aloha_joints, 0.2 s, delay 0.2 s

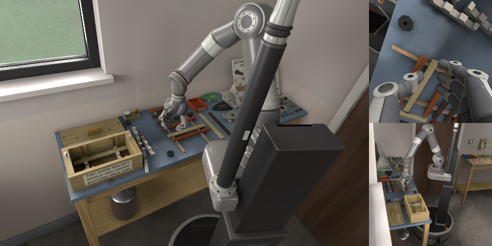R joints -24 21 16 126 -21 37 -9, 402 267 93, 4 2 -100, 66 75 4, 26, tips 0 -26 176, 30 24 178, 0 24 178, -30 24 178. Torso joints 820. Base. Camera -500 416 866, 75 -17 -63, -13 -99 11
[-0.422, 0.368, 0.276, 2.201, -0.372, 0.639, -0.164, 0.17, 0.000, -0.026, 0.176, 0.030, 0.024, 0.178, 0.000, 0.024, 0.178, -0.030, 0.024, 0.178, 0.820, 0.000, 0.000, 0.000]

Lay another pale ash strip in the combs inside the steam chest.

[-0.384, 0.427, 0.200, 2.136, -0.321, 0.712, -0.049, 0.17, 0.000, -0.025, 0.176, 0.030, 0.023, 0.178, 0.000, 0.024, 0.178, -0.030, 0.023, 0.178, 0.820, 0.000, 0.000, 0.000]
